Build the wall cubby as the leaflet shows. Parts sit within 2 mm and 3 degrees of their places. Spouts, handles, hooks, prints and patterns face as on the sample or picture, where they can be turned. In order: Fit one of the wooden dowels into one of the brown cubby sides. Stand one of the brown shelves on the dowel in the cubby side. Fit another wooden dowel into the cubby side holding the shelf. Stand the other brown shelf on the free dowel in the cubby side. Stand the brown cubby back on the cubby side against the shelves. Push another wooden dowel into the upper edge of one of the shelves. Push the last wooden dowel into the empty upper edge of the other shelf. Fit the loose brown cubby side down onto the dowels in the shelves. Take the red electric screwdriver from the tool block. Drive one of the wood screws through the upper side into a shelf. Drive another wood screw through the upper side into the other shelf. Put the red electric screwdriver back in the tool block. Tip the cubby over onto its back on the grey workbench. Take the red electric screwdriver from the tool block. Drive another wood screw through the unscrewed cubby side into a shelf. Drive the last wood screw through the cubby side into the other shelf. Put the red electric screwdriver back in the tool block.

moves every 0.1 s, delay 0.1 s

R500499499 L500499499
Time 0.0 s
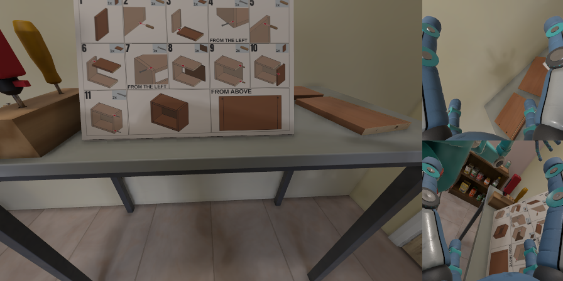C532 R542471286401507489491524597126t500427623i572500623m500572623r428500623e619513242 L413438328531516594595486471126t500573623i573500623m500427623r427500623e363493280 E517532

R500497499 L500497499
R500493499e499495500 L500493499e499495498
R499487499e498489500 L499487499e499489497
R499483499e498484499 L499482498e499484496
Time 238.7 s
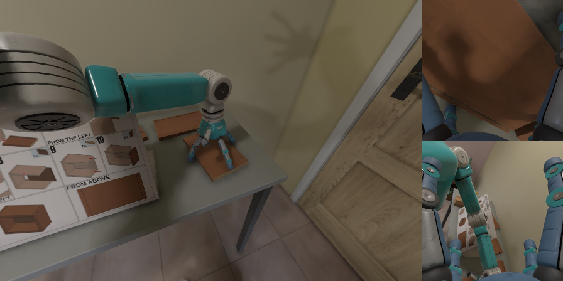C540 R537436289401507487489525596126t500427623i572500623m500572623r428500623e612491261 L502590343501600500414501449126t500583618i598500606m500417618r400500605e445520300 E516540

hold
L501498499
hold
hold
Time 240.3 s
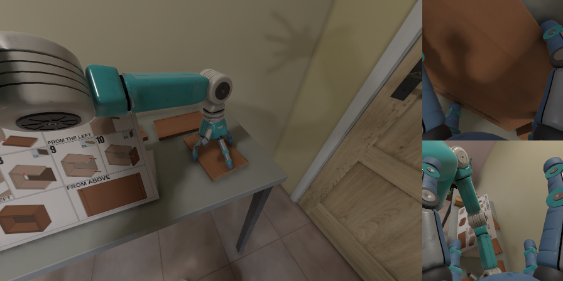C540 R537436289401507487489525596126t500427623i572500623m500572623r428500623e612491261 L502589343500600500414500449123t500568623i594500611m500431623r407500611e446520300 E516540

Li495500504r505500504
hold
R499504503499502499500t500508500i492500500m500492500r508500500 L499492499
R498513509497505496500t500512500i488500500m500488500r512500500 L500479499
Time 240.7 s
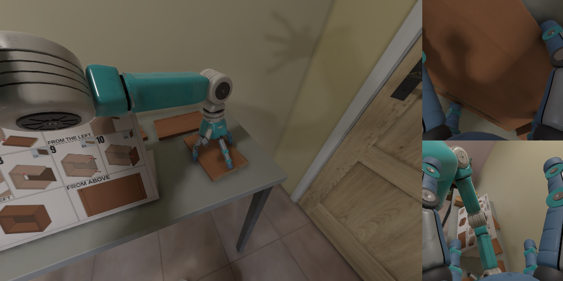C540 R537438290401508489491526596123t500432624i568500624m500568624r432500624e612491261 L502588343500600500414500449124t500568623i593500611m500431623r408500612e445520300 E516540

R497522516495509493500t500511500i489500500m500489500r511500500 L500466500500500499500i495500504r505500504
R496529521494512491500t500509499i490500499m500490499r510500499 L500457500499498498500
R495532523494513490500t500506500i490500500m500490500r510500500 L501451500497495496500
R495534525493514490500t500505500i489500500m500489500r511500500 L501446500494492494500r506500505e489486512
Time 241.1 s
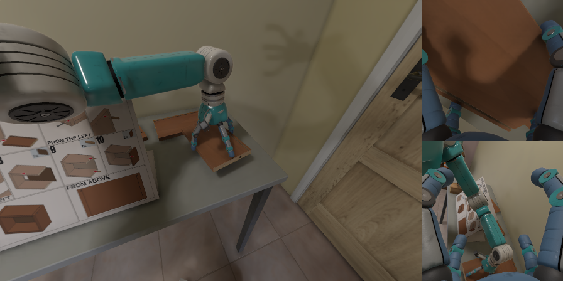C540 R535451301402521505512535593098t500443623i555500623m500555623r445500623e616492258 L502569343505600497417502445123t500568623i593500611m500431623r408500613e440517303 E516540

R495534525493514490500t500505500i488500500m500488500r512500500 L501444500493489493500i495500504r507500505
R495534525493514490500t500506500i489500500m500489500r511500500 L500443499493488493500
R494534525493514489500t500508500i489500500m500489500r511500500 L500444499492488492500
R494534525493514489500t500508500i488500500m500488500r512500500 L501447500491487491500e493485509
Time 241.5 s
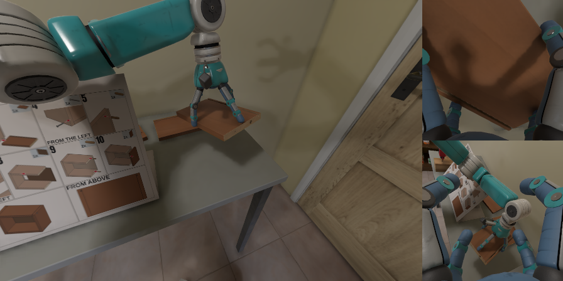C540 R533467313410537521537541584078t500451623i542500623m500542623r458500623e617491256 L503546343518598487428504430123t500568623i593500611m500431623r410500614e437511308 E516540

R495534526493514490500t500509500i489500500m500489500r511500500 L501451500491486491500e488480512
R494534526493514490500t500508500i495500500m500495500r505500500 L501456500491486491500e486480511
R494534525493514490500t500511500i495500500m500495500r505500500 L500462499491486491500e486486507
R494534525493514489500t500502500i495500499m500495499r505500499 L500467499491486490500e486490505
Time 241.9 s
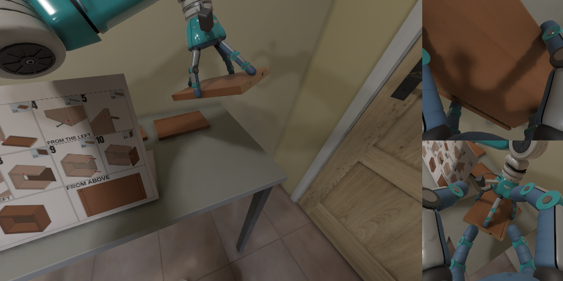C540 R532482324420551533556542571061t500460623i535500624m500535624r465500624e616489259 L503530343532593480443502418123t500568623i593500611m500431623r410500614e432504312 E516540

R494533525493513489500t500511497i480500494m500480494r520500494 L501472499492486490500e488496502
R494532524493513490500t500505500i499500500m500499500r501500500 L501477499492486491500e491502499
R495529521494512492500t500512497i488500496m500488496r512500496 L500484499491486491500e492508496
R496522516496510493500t500501501i509500502m500509502r491500502 L500490499491486490500e492512494
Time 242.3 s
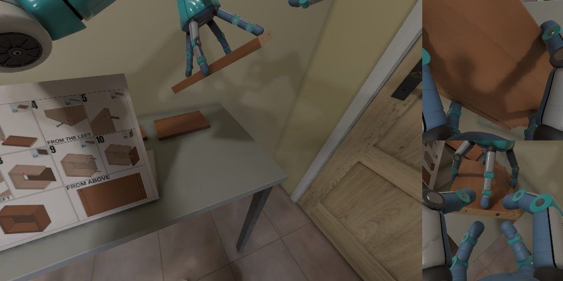C540 R530496335436565540574540554043t500469622i525500622m500525622r475500622e610487264 L504520343549584478462497407123t500568623i593500611m500431623r410500614e428504312 E516540

R498513510498506495500t500499501 L500497499491486491500
R498504503499502498500 L501502498491486491500
L501505498492488492500
L501505498495491494500
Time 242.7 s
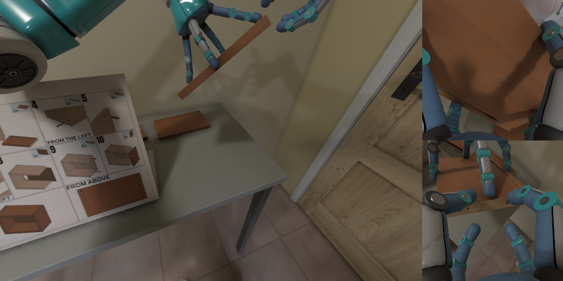C540 R529500338441569542579538549050t500468623i532500623m500532623r468500623e608486266 L505521343565573479482488402123t500568623i593500611m500431623r410500614e424511308 E516540

L500502499497494496500
hold
hold
hold
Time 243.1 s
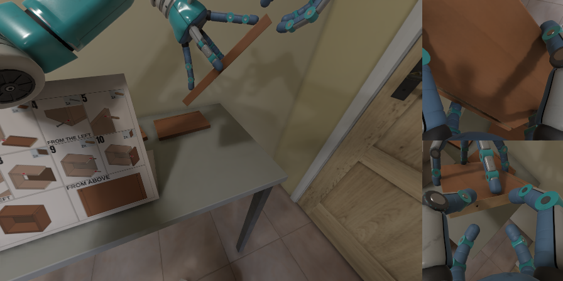C540 R529500338441569542579538549051t500468623i532500623m500532623r468500623e608486266 L505522343568571480486486402123t500568623i593500611m500431623r410500614e423514306 E516540

hold
hold
R500497498
hold
hold
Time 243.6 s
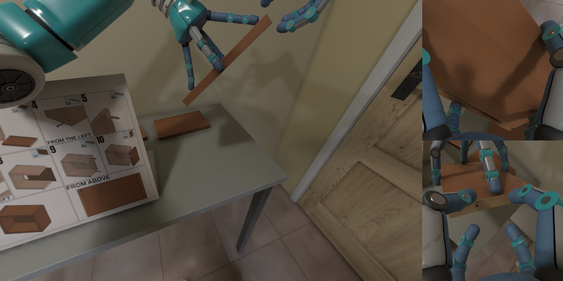C540 R529500338441569542579538549051t500468623i532500623m500532623r468500623e608486266 L505522343568571480486486402123t500568623i593500611m500431623r410500614e423514306 E516540

hold
R493504503
R487510508
R485513509500499500500
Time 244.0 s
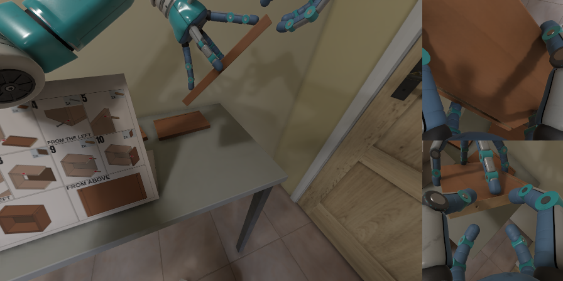C540 R527502339441569542579538549051t500468623i532500623m500532623r468500623e605487267 L505522343567571480486486402123t500568623i593500611m500431623r410500614e423514306 E516540

R487512508
R488512507
R488511506 L500498498
R489511506
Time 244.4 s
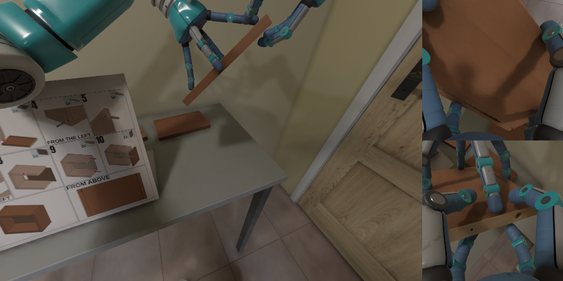C540 R522507343440569541578538550051t500468623i532500623m500532623r468500623e600490270 L505522343567571480486486402123t500568623i593500611m500431623r410500614e423514306 E516540

R490509505
R494505502
hold
hold
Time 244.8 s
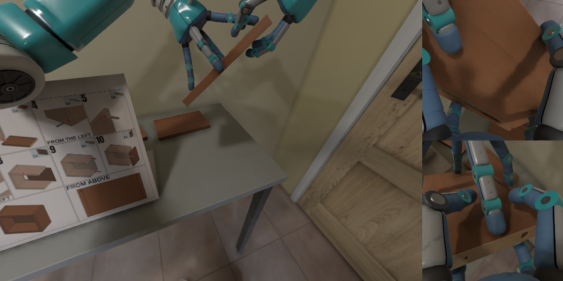C540 R519511345440569541578538550051t500468623i532500623m500532623r468500623e597491271 L505522343567571480486486402123t500568623i593500611m500431623r410500614e423514306 E516540

hold
Rt500505500i496500500m500496500r504500500
R500498499
Rt500505500i496500500m500496500r504500500
Rt500505500i496500500m500496500r504500500
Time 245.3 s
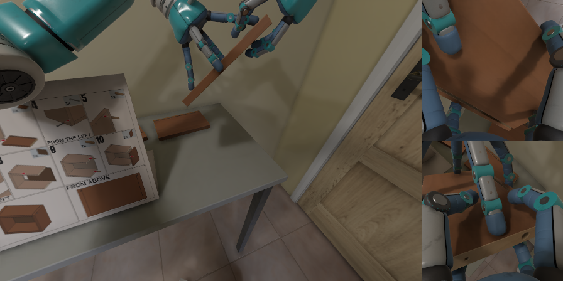C540 R519511345440569541578538550043t500473623i529500623m500529623r471500623e597491271 L505522343567571480486486402123t500568623i593500611m500431623r410500614e423514306 E516540

Rt500505500i496500500m500496500r504500500
Rt500505500i496500500m500496500r504500500
Rt500505500i496500500m500496500r504500500
Rt500505500i496500500m500496500r504500500
